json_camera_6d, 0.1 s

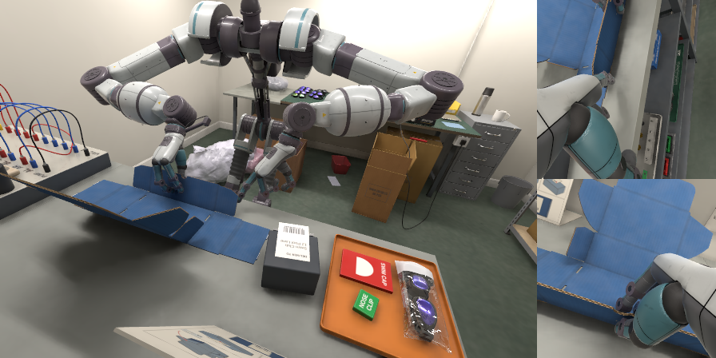R -289 26 772, 12 94 32, -37 34 -86, 0, tips 23 45 153, 36 61 154, 6 66 153. L 26 51 785, 23 87 43, 90 -36 25, 70, tips 24 -26 133, 38 -177 120, 8 -55 93. Base. Camera 491, 9 -85 -51
{"right": {"position": [-0.289, 0.026, 0.772], "rotation": [0.922, 0.017, -0.387, -0.370, 0.340, -0.865], "gripper": 0.000, "thumb": [0.023, 0.045, 0.153], "index": [0.036, 0.061, 0.154], "middle": [0.006, 0.066, 0.153]}, "left": {"position": [0.026, 0.051, 0.785], "rotation": [-0.370, -0.331, 0.868, 0.899, -0.362, 0.246], "gripper": 0.070, "thumb": [0.024, -0.026, 0.133], "index": [0.038, -0.177, 0.120], "middle": [0.008, -0.055, 0.093]}, "base": [0.000, 0.000, 0.000]}

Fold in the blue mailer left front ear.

{"right": {"position": [-0.290, 0.036, 0.776], "rotation": [0.922, 0.023, -0.386, -0.369, 0.349, -0.861], "gripper": 0.000, "thumb": [0.025, 0.075, 0.141], "index": [0.029, 0.045, 0.146], "middle": [0.007, 0.059, 0.150]}, "left": {"position": [0.012, 0.058, 0.782], "rotation": [-0.369, -0.332, 0.868, 0.899, -0.364, 0.243], "gripper": 0.070, "thumb": [0.024, -0.025, 0.133], "index": [0.038, -0.177, 0.120], "middle": [0.008, -0.054, 0.094]}, "base": [0.000, 0.000, 0.000]}
